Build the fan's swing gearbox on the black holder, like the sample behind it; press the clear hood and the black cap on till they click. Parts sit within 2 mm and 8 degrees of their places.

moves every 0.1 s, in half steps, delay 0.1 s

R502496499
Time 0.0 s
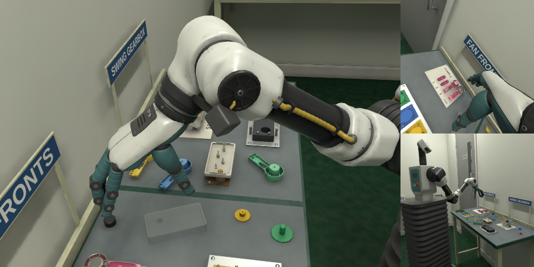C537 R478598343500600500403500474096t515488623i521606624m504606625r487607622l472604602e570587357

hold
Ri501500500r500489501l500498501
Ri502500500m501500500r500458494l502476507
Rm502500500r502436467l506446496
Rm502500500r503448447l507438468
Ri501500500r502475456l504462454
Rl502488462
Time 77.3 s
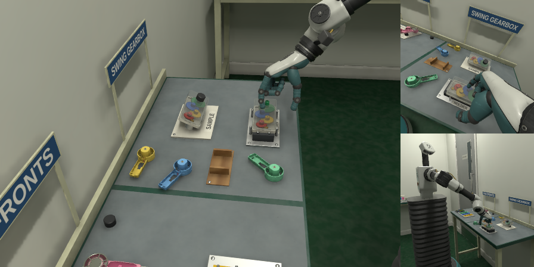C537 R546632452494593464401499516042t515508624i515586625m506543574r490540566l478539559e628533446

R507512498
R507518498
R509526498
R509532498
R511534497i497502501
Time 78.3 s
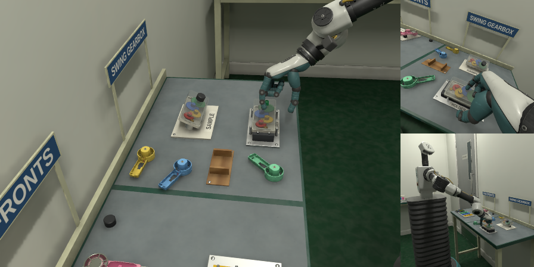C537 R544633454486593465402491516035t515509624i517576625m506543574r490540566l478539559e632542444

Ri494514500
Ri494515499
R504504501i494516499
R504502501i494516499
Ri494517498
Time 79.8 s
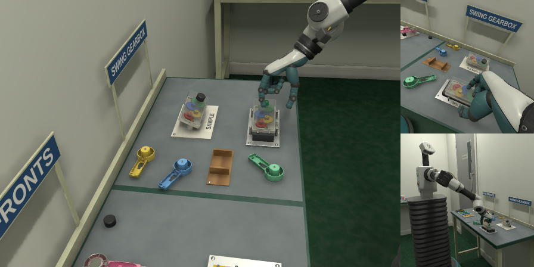C537 R545630454494593463402501518028t515518624i515579625m506544573r490540565l479539559e627532446

R466488488496510501500i500496500r500500501l500500501
R456492485496510501500t500501500i500496500
R442494479496512501500t500503500
R427496470495516503500t501520495i502480495m500500498r500500499l500500499
R412498459493518502500t504540484i506462484m500500497r500500497l500500497
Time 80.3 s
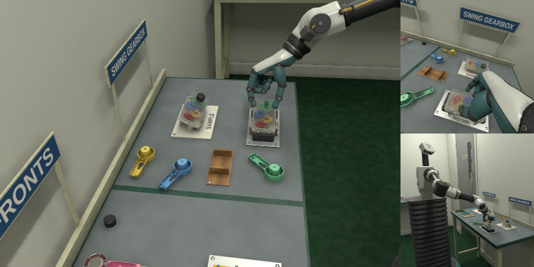C537 R534629450490591460404501526021t515521624i515572625m506543574r490540566l479539560e633550442

R401498448493520504500t501509499i501492499m500500499r500500499l500500499
R393500439493522504500t499484504i498517505m500500502r500500501l500500501
R392500435493522504500t499481506
R395500431493522504500
R400500429492522506500
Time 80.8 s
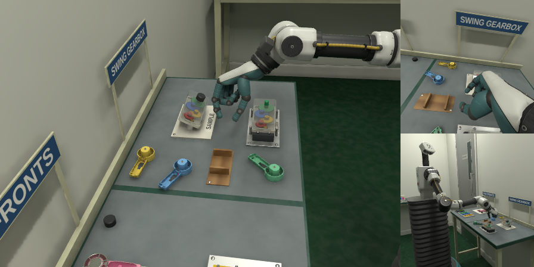C537 R510629437481588456409501542016t515525624i516569625m507543574r490540566l478539559e620583424

R403502425492522506500l501500500
R404502422492522506500
R405504418492522506500
R408504416492522506500
R410504415494522507500
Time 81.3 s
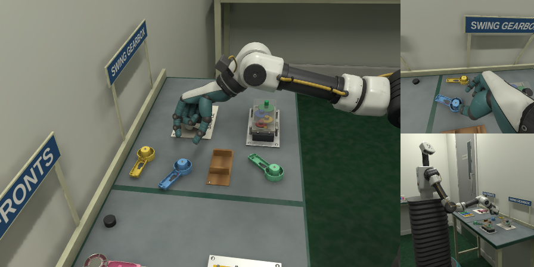C537 R486630419469583454418501558020t515522625i515571625m507543575r490540566l479539559e598598400

R414504412494522507500
R417506409494522507500
R421508408493522508500
R424512404493522508500
R431518402493522508500
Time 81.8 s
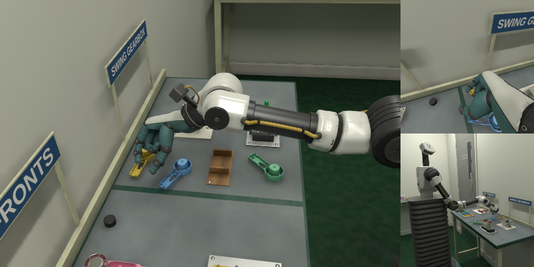C537 R466631400458579455429501570020t515522625i515571625m507543575r490540566l479539559e580598376

R443526404493522508500
R459536415495520509500
R478538441496516507500
R493532469498512506500
R500518492
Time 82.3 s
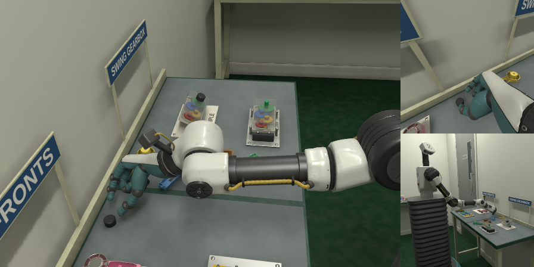C537 R453640379445573459442501581020t515522625i515571625m507543575r490540566l479539559e571594360

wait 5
R502498499
hold
hold
R502496499
hold
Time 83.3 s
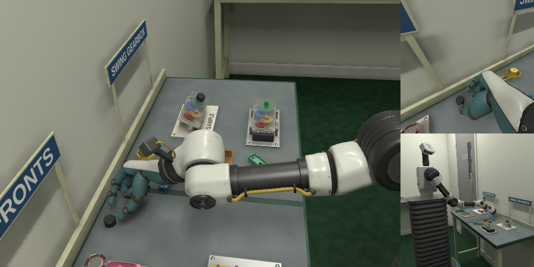C537 R453642379444573461443501582020t515522625i515571625m507543575r490540566l479539559e571594359

hold
R501498498
R495504494
R490508491499498502500
R485514487
R485514487
R489514488
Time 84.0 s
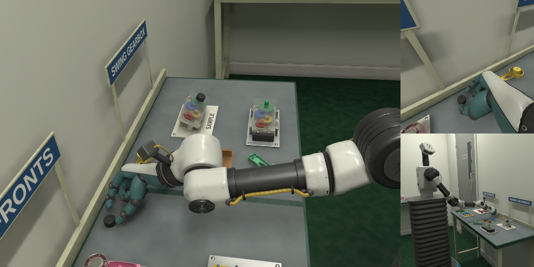C537 R451644378444572460442501582020t515522625i515571625m507543575r490540566l479539559e569592359

R494510492
hold
hold
hold
Rt499507499i500491500
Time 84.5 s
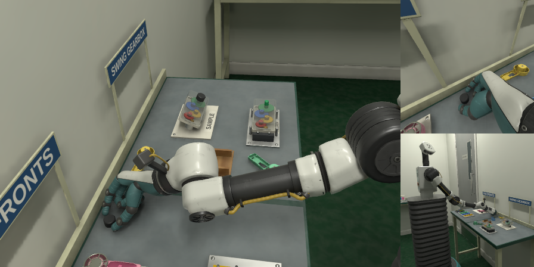C537 R450646376444572460442501582020t515522625i515571625m507543575r490540566l479539559e566590360

hold
Ri500496500
Rt500504500i500497500
Rt500502499i500497499m500500499
Rt500507498i501490497m500500497r500501498l500500498
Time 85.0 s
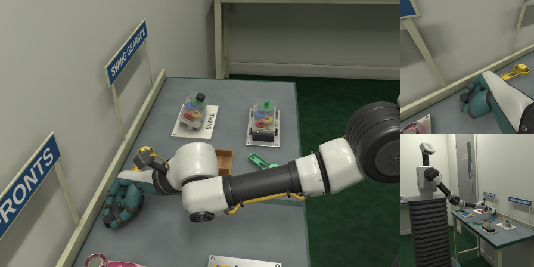C537 R450646377444572460442501582011t515528624i515565626m507543575r490540566l479539559e566590360

R501498498t501512497i502486496r500500497
Rt501509498i502492498m500500497l501500497
Rt500505499i500497499m500500497r500500497
Rm500500497r500500497l501500498
Ri500496499m500500497l500500498
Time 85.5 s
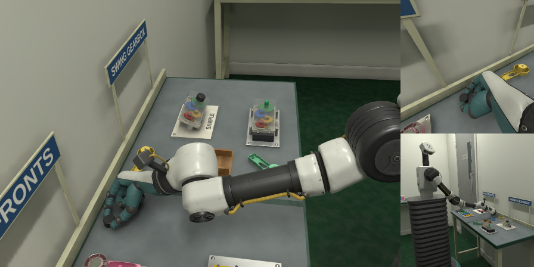C537 R450647377444572460442501582010t515528624i515563625m507544570r490540562l479539556e566590360

Ri501494499m500500497r500500497l500500498
hold
R501494498m500500497r500501498l500501498
R502480499502502501500
R506462500
R519442512500508500500m500501500r499502499
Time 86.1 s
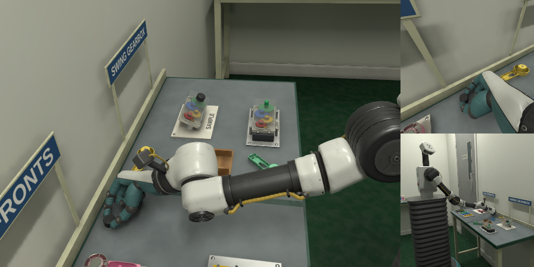C537 R450646377443572460443500582010t515528624i515563625m507544566r490541559l479540553e566590360

R539434530500514500500
R564440552500518500500
R580456568500518500500t501507499i501493498m500500499l500501500
R588470576500518500500t501509498i501492497r500500499l500501499
R591476579500518500500t501510498i501490497m500500498r500501499
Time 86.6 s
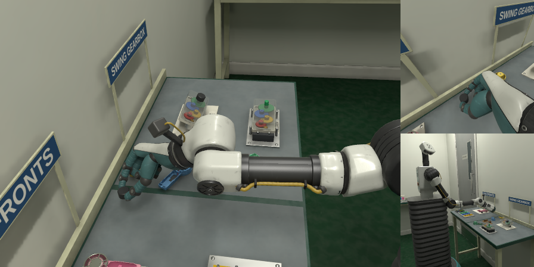C537 R460633386439572466452500588010t515528624i515563625m507545565r490542558l478541553e578598358

R592480577500518500500t501512497i502489497r500501498
R593482580502518501500t501513497i502488497l500500499
R593484580502518501500t501513496i502487496
R591486579500518500500t501514496i502486496
R591486579500518500500
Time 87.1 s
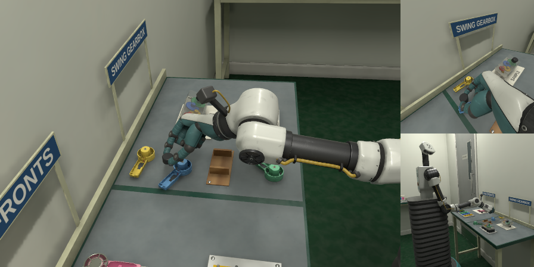C537 R482629406435572476465500594009t515529624i516562625m507545563r490543556l478542551e597606367

R592488577500518500500t501512497i502487496
R592488577500518500500t501511497i502489496
R591490579500518500500t501509498i501490497m500501499
R591490579500518500500t501506499i501494498m499500500
R591490579500518500500r500500501l501500501
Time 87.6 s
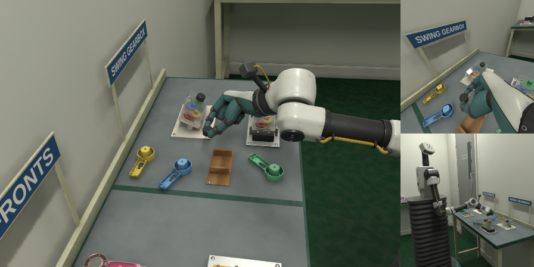C537 R504627425432572486480500598009t515529624i516562625m507545563r490543556l478541551e617606383

R590490577500518500500m500499502r500499501
R589492579502520501500
R591494579502520499500
R589494579501518498500
R583496573500516500500
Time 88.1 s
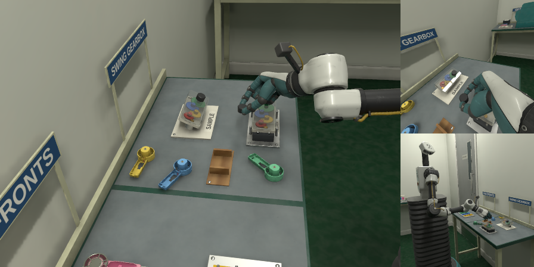C537 R526625445431572497495500600010t515528624i516563625m507544564r490542557l478541552e639594406

R571498563500516500500
R551508544500516500500
R531516528500512500500
R513514512500508500500
hold
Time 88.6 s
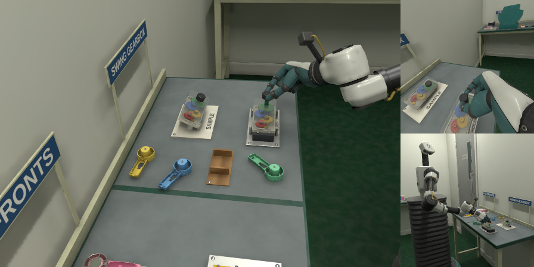C537 R541627459431572505507500600010t515528624i516563625m507544565r490542557l478541552e650575423

hold
hold
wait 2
R497498497
R497500497
hold
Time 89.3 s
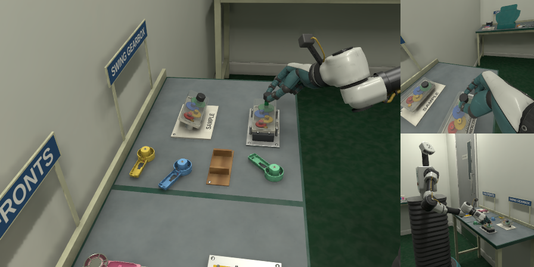C537 R542628460431572506509500600010t515528624i516563625m507544565r490542557l478541552e650576422

hold
hold
R496500499
R494502498
R494508498
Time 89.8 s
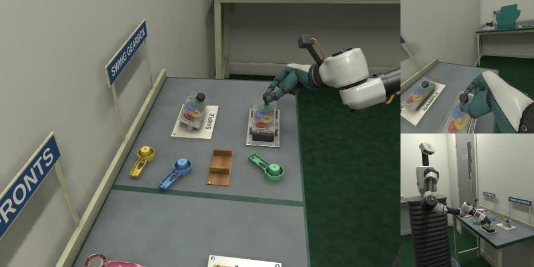C537 R541628460431572506509500600010t515528624i516563625m507544565r490542557l478541552e650577421

R497510497
R499512498
R499512498
R498510499
R499510498t500508498i500493498
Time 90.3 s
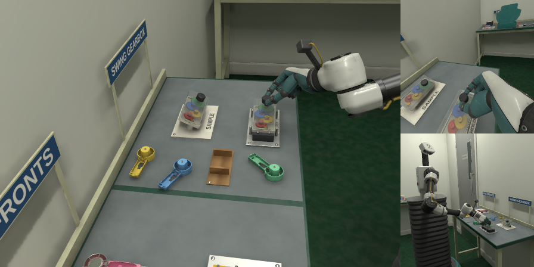C537 R541631460431572506509500600010t516528624i516563625m507544565r490542557l478541552e649580418

Rt500507498i500494499
hold
Ri501493498
Rt500505499
Rr500500501
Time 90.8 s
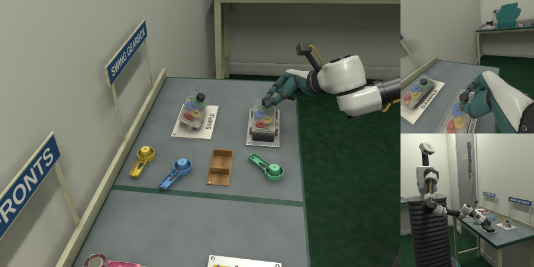C537 R541632460431572506509500600009t516529624i515563626m507544565r490542557l478541552e649582417

R498498499
Rt500506499i501494499
Rt500504499i501496499
Rt500501500i500499500
Rt500498500i500502500r500500499
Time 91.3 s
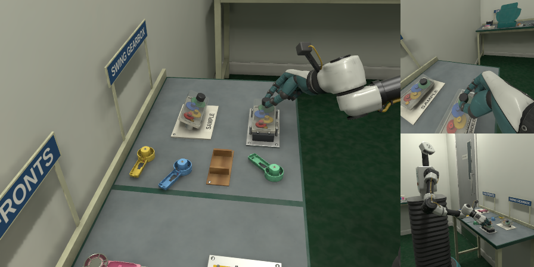C537 R541632460431572506509500600010t516528624i516563625m507544565r490542558l478541552e649582417

Rt500496500i500504500
hold
Rt500498500m500500501r500500501l500500501
Ri500502500m500499505r500499504
Rm500500506l501497503
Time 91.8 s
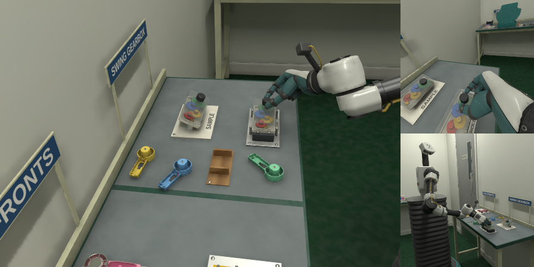C537 R541632460431572506509500600016t516525624i516567625m507544565r490542558l478541552e649582417

Rt499500500m499500506l501498504
Rm499500505r500500502l500499503
R499492498r500500502l500500502
R499486498m500500502r500500502l500500502
R499478498r500500502l501499502
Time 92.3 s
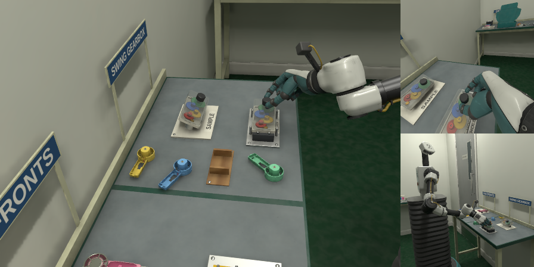C537 R541632460431572506509500600016t515524624i516569625m506543573r490541562l478539556e649581417

R497474495r500500502l500500502
R498478491m500500501r500500502l500500502
R497486482
R497494476r500499501
R496498472r500499501
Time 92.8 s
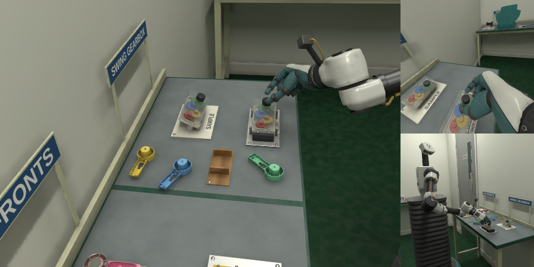C537 R541628458431572506509500600016t515524624i516569625m506543574r490541565l478539559e649578420

R495504475
R498512485
R500516494
R503522497i499500500
R505530497
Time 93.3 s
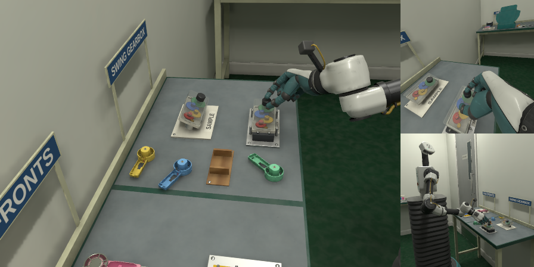C537 R540629454430572507509499600017t515524624i517569625m506543574r490540566l478539560e649583415

R505536497
R504538499
R504538501
Ri496498500
Ri495497500
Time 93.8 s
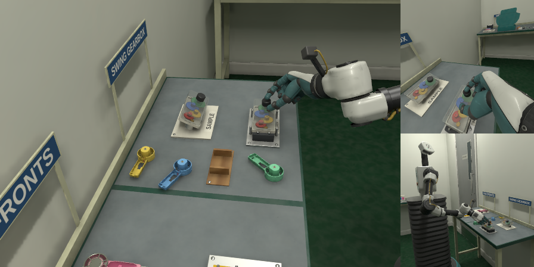C537 R541630454429570508508496600017t515524624i519571625m506543574r490540566l478539560e649585412

hold
Ri494497500
R503524503i494496500
R499508504
R499490504t500490500i492508500
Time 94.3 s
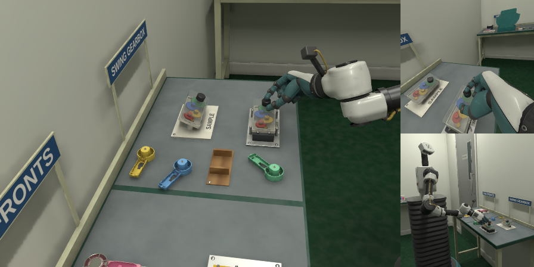C537 R540629454429570508508496600017t515524624i517569625m506543574r490540566l478539560e649585412

R498474501i492511500
R500450500i494513500
R499424498498500501500i498506499
R501426496499500502500i501500499
R497444495i502498499
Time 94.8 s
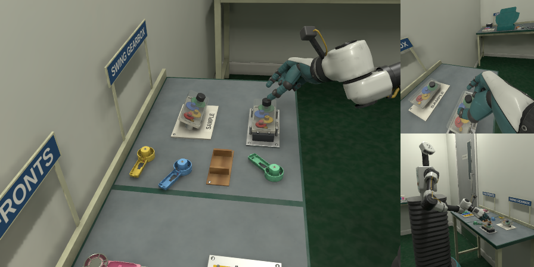C537 R540619455430571506509500600032t515515624i513581626m506543574r490540566l478539560e650574424

R497470497499500502500
R495486496
hold
hold
hold
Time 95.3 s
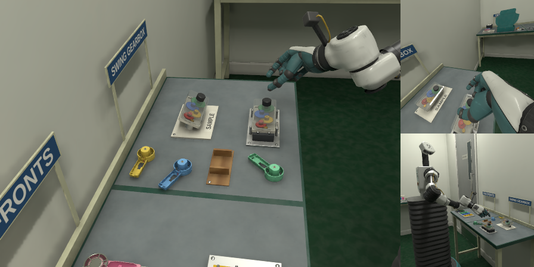C537 R540614454429571506509500600032t515514624i515579625m506543574r490540566l478539560e647557435

hold
hold
hold
hold
hold
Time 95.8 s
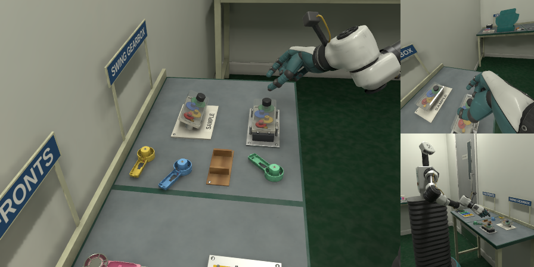C537 R540614454429571506509500600032t515514624i515579625m506543574r490540566l478539560e647557435

hold
hold
hold
hold
hold
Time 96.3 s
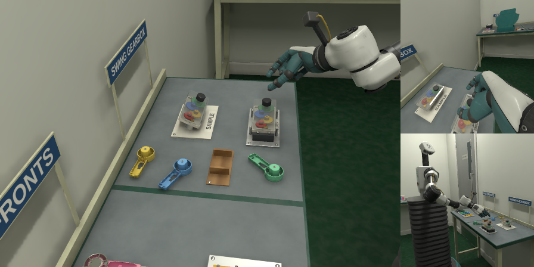C537 R540614454429571506509500600032t515514624i515579625m506543574r490540566l478539560e647557435

done
